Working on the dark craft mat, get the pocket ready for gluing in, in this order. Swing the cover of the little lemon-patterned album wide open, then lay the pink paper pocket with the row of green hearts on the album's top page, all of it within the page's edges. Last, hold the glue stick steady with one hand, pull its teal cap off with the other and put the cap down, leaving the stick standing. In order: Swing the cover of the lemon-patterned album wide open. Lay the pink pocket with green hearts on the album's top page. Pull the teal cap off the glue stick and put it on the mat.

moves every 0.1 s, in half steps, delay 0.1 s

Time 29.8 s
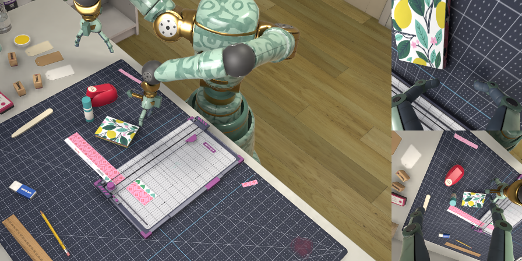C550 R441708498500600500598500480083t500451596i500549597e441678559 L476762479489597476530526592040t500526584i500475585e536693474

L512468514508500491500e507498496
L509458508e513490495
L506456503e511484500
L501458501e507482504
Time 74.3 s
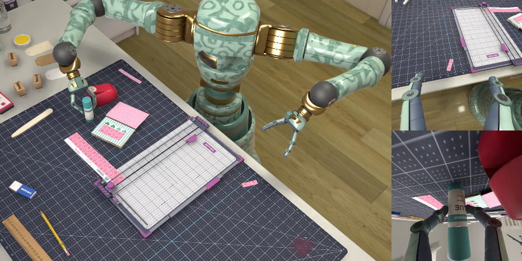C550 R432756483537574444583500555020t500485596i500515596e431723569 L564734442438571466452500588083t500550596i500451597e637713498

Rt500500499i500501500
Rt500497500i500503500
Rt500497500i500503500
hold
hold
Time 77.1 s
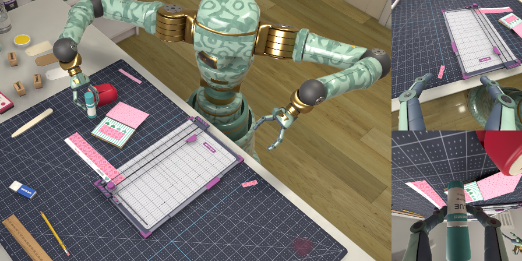C550 R437749481542574448578501563019t500485596i500515596e429722566 L554734445436571471459500591062t500536596i500464597e634709492

R553496479500462500500 L396494533500522500500t500495500i500505500
R534498488500476500500 L396492533499524501500t500495500i500504500
R517498497500490500500 L396492533499524501500t500503500i500504499e417462437
L396494533501522501500t500497500i500514498e411464442
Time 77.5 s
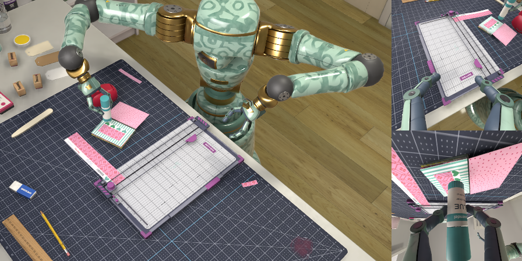C550 R448747476554574460559501581019t500485596i500515596e426720557 L531733452432571482476501597046t500529596i500473597e621701477

R501498501 L396494530500522500500t500498500i500501500e406470448
R501498501500500500500 L396494530500524500500t500496500e400480454
L397492532500524500500t500497500i500494501
R501498501 L397492532499524501500
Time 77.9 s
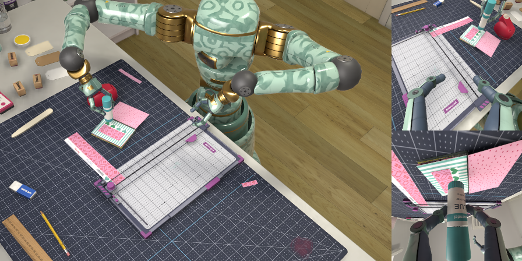C550 R448747476554574461558500582019t500485596i500515596e426720556 L507732458430571495493500600039t500528596i500478597e600694466

L397492532499522501500
L397494532500522500500
L397494532501524501500e391514492
L399494530501524501500e394518501
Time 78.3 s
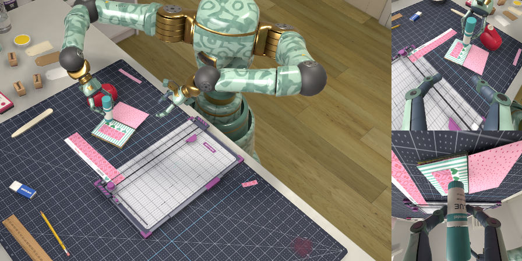C550 R448748476554574461558500582019t500485596i500515596e426720556 L481730466430571509513500599040t500526596i500475597e571695460

L409494529499520501500e400526506
L423494526499518501500
L447494518500512500500
L469496512500506500500
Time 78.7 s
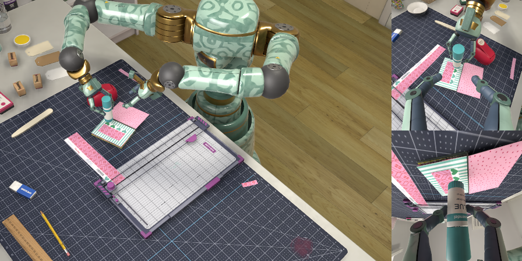C550 R448748476554574461558500582019t500485596i500515596e426720556 L461729472432571520528500596040t500526596i500475597e553699462

L487498507500504500500
hold
hold
hold
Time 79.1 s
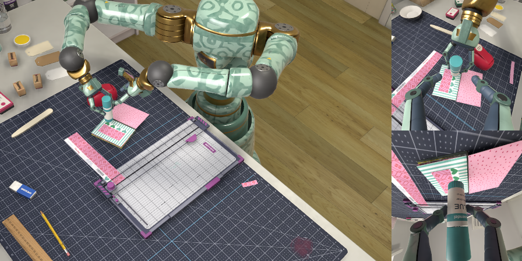C550 R448748476554574461558500582019t500485596i500515596e426720556 L458729473433571521530500595040t500526596i500475597e551700463

hold
hold
L506498500
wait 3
L494504503
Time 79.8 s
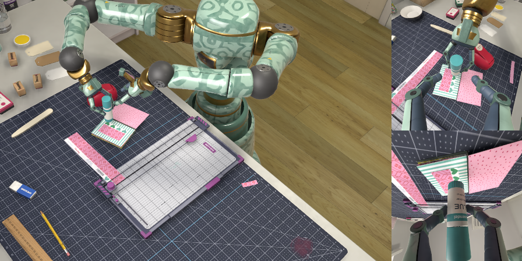C550 R448748476554574461558500582019t500485596i500515596e426720556 L459729473433571521530500595040t500526596i500475597e551700463

L486512506499500501500
L479520508
L476524510
L476524510
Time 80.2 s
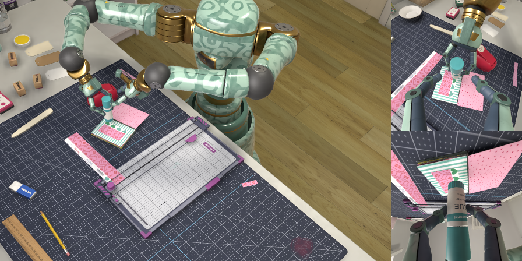C550 R448748476554574461558500582019t500485596i500515596e426720556 L456732474432571521530500595040t500526596i500475597e548702464

L479522510
L485518507
L489514506
hold
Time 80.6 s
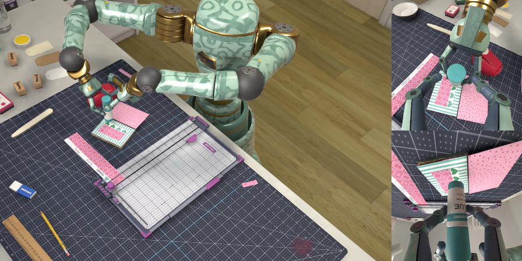C550 R448748476554574461558500582019t500485596i500515596e426720556 L450738475432571521530500595040t500526596i500475597e542705466

L500500503
hold
hold
Rt500519491i500472485 L501498501t500495500i500505500
Rt500523488i500468480
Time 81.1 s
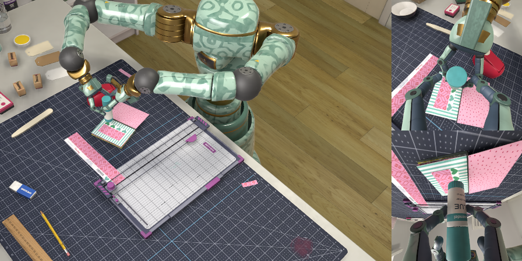C550 R448748476554574461558500582019t500485596i500515596e426720556 L449738476432571521530500595038t500525596i500476597e542706466

Rt500524487i500467479 L501498501t500495500i500505500
Lt500495500i500505500
Lt500495500i500505500
Lt500495500i500506500
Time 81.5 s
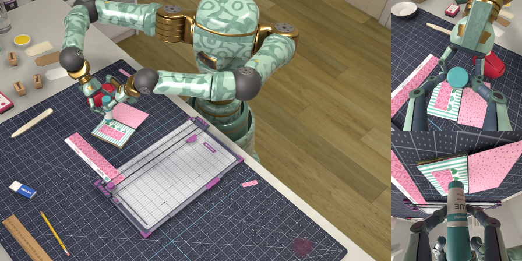C550 R448748476554574461558500582019t500485596i500515596e426720556 L449738475432571521530500595027t500519596i500481597e542706466

Lt500495500i500505500
Lt500499500i500502500
Lt500490496i500515494
Lt500481491i500527485
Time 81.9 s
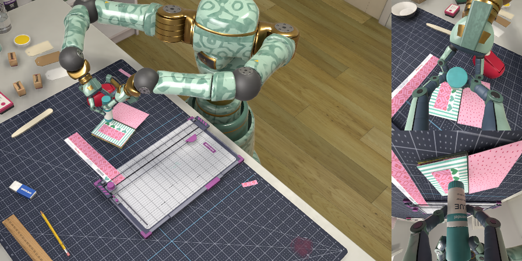C550 R448748476554574461558500582019t500485596i500515596e426720556 L449738475432571521530500595022t500517597i500484597e542706466

Lt500475486i500534477
L503492503i500532479
L503484503i500532479
L503480503i500533479
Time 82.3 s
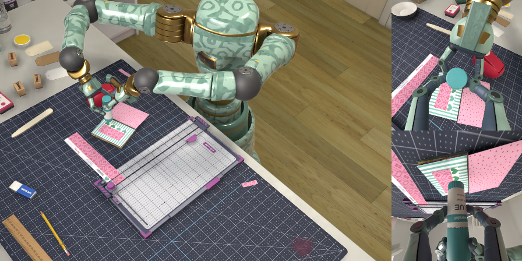C550 R448747476554574461558500582019t500486596i500515596e426720556 L449737476433571521530500595019t500515596i500485596e542705466

L503478503
hold
hold
L503498500
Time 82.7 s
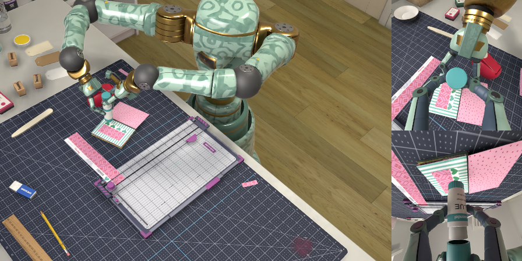C550 R448748476554574461558500582019t500486596i500515596e426720556 L449735476432571521530500595019t500515596i500485596e542704466

hold
Rt500522488i500468480 L503498503t500478489i500532480
Rt500521489i500469481 L503492503t500479489i500531481
Rt500520490i500470483 L503484503t500480490i500530482
L503480503i500529483
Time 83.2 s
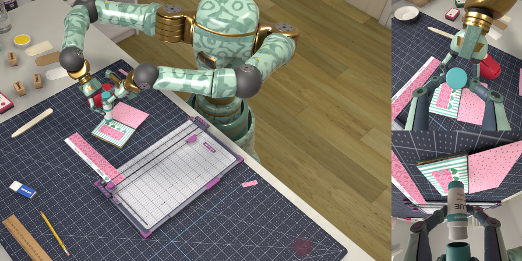C550 R448748476554574461558500582019t500485596i500515596e426720556 L449733476432571521530500595019t500515596i500485596e542703466

R500498503i500471484 L504480501t500480491i500529484
R490498507500508500500t500519491 L511480500t500481491
R476498513500518500500i500472484 L524484495500498500500
R455496521500532500500 L545494491500496500500i500528484
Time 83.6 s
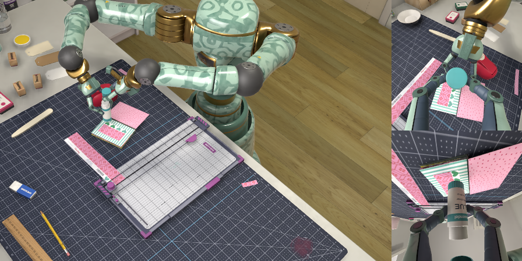C550 R446748477553574459561500579019t500485596i500515597e427720557 L451730475432571521530500595019t500515596i500485596e543702466

R438500527500544500500i500472485e518516545 L562506485500496500500i500528485
R444514527500540500500 L569526483500496500500
R461526521500528500500 L570546484500494500500e563508477
R482530510500514500500 L568558484e563514480
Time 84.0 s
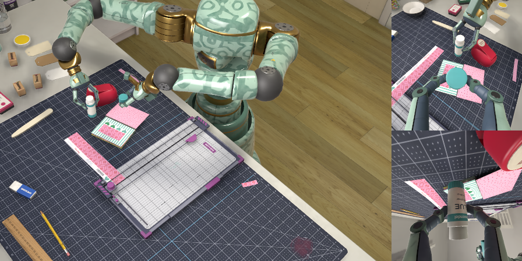C550 R433751482539574445582500557019t500485596i500515597e430723568 L465735471432571518526500597019t500515596i500485596e558701460

R494528503 L562562485500496500500e552522483
R501520501 L551570488e542530488
R503512503 L539574491500498500500e528530491
L527566495500498500500e515534493
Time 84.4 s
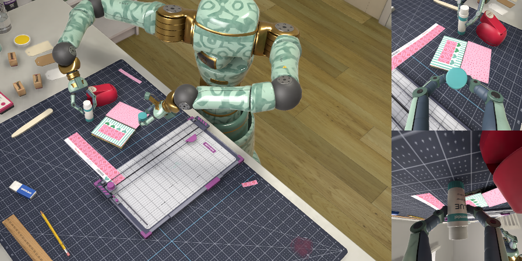C550 R433756482538574445583500556019t500485596i500515597e431723568 L476751468431571517523500597019t500515596i500485596e568706457

R501500501 L514554500e504528496
L507540501
L503528503
L501518501
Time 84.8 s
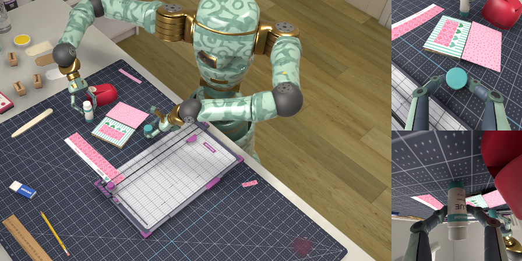C550 R432756482538574445583500556019t500485596i500515597e431723568 L478760468431571516523500597019t500515596i500485596e568710457

L501510501
hold
hold
Rt500514494i500478490 Lt500486494i500522490
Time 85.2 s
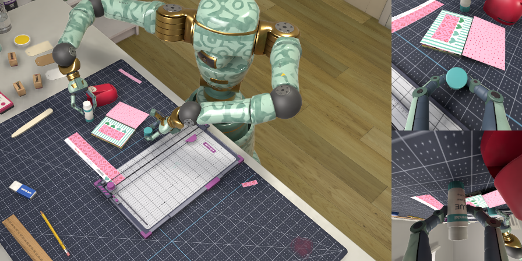C550 R432756482538574445583500556019t500485596i500515597e430723568 L478762468431571516523500597019t500515596i500485596e568712457

Rt500505499i500492498 Lt500495499i500508498
Rt500499500i500501500 Lt500501500i500499500
Rt500497500i500503500 Lt500503500i500497500
Rt500495500i500505500 Lt500504500i500495500
Rt500488500i500512500 Lt500512500i500489500
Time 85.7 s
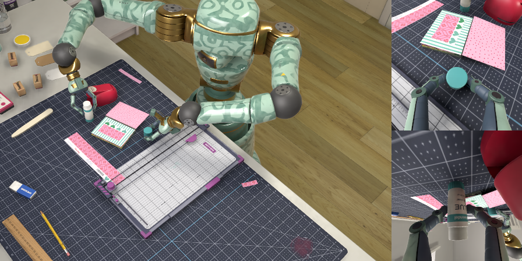C550 R432756482538574445583500556024t500483596i500518597e430723568 L478762468431571516523500597025t500518596i500482597e568712457

Rt500490500i500510500 Lt500510500
Rt500494500i500507500 Lt500507500i500493500
Ri500502500
hold
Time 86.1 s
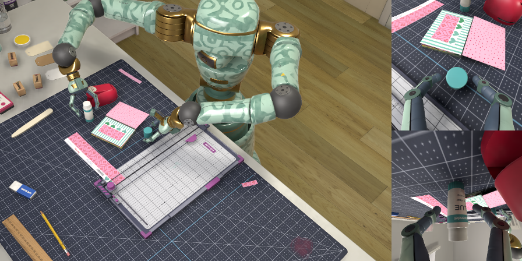C550 R432756482538574445583500556044t500473596i500527597e430723568 L478762468431571516523500597045t500528596i500472597e568712457

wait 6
R503496503 L504498501
R497488509 L511488500
R492476517 L518476498
R486460526 L525460497
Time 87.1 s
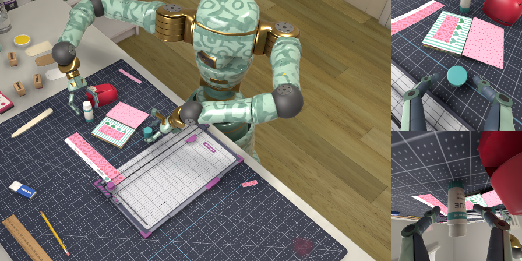C550 R432754483538574445583500556044t500473596i500527597e431723569 L479760467431571516523500597045t500528596i500472597e569711457

R482448530 L531446497
R482434530e503506506 L532432495
R486426526e500508500 L528428494
R490440519e497502494 L520442497
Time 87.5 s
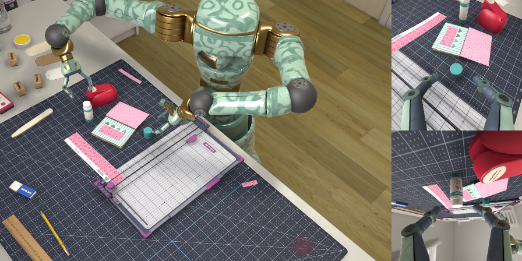C550 R427740490538574445583500556044t500473596i500527597e432724572 L486746466431571516523500597045t500528596i500472597e578705457

R495460511e496494493 L514462500
R500480506 L508482500
L504494501
hold
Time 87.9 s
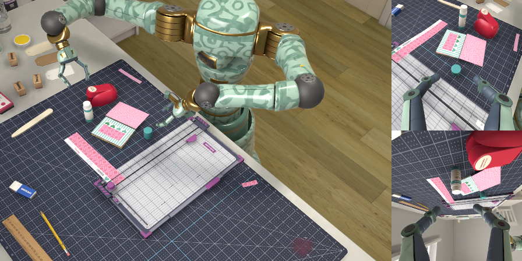C550 R427735491538574445583500556044t500473596i500527597e432724571 L488741465431571516523500597045t500528596i500472597e580703458

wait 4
L500500503
hold
hold
hold
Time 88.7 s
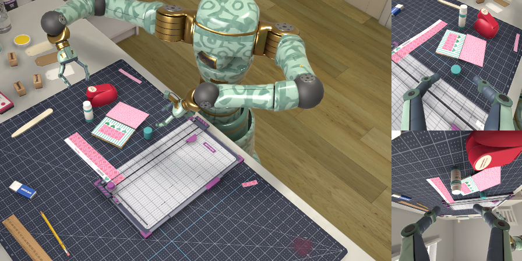C550 R427735491538574445583500556044t500473596i500527597e432724571 L487741465431571516523500597045t500528596i500472597e580703458

hold
hold
hold
hold
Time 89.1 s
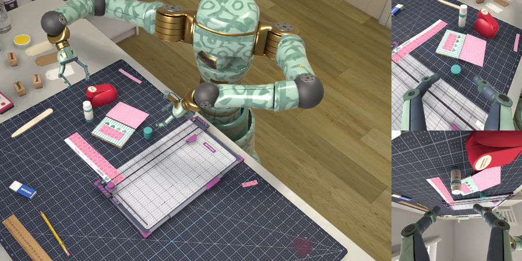C550 R427735491538574445583500556044t500473596i500527597e432724571 L488741465431571516523500597045t500528596i500472597e580703458

hold
hold
hold
hold
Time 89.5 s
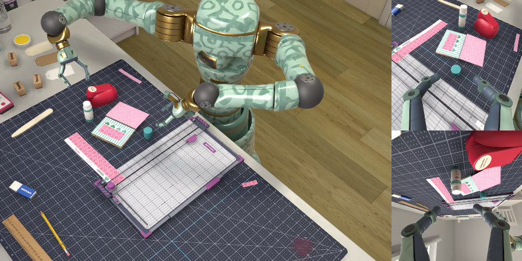C550 R427735491538574445583500556044t500473596i500527597e432724571 L488741465431571516523500597045t500528596i500472597e580703458

done
